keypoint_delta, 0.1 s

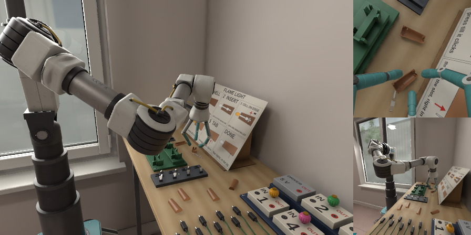R 85 447 953, -6 94 34, 93 -7 35, 37, tips 0 -25 200, 21 12 199, -21 12 199. Base. Camera 492, 0 33 95, 100 0 0

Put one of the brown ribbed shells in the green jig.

R498519497499499503507497507t500500500i500500500m500500500 B500500500
